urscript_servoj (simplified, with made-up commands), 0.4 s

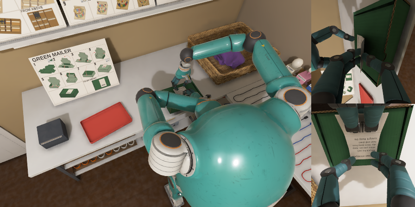R joints 98 41 -94 92 95 -70 -21, 467 -63 101, 0 1 -100, -1 100 1, 35, tips 0 -27 146, 12 26 147, -12 26 147. L joints 79 12 -91 115 16 -111 114, 389 -63 104, 81 0 -59, -59 1 -81, 0, tips 0 4 144, 12 -8 146, -12 -8 146. Torso joints 479. Base. Camera -119 346 936, 52 -22 -83, -37 -93 2
right: servoj([1.7110, 0.7102, -1.6329, 1.6078, 1.6649, -1.2137, -0.3636])
right: rq_move(184)
right: set_thumb([0.000, -0.027, 0.146])
right: set_index([0.012, 0.026, 0.147])
right: set_middle([-0.012, 0.026, 0.147])
left: servoj([1.3797, 0.2152, -1.5882, 2.0071, 0.2746, -1.9411, 1.9867])
left: rq_move(255)
left: set_thumb([0.000, 0.004, 0.144])
left: set_index([0.012, -0.008, 0.146])
left: set_middle([-0.012, -0.008, 0.146])
set_torso([0.479])
set_base([0.000, 0.000, 0.0000])

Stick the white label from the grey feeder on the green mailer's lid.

right: servoj([1.6748, 0.6906, -1.6463, 1.5963, 1.6268, -1.1827, -0.3538])
right: set_index([0.012, 0.025, 0.147])
right: set_middle([-0.012, 0.025, 0.147])
left: servoj([1.3663, 0.2088, -1.6019, 2.0010, 0.2616, -1.9387, 1.9939])
left: set_thumb([0.000, -0.008, 0.138])
left: set_index([0.012, 0.008, 0.137])
left: set_middle([-0.012, 0.008, 0.137])
set_base([0.000, 0.000, -0.0002])
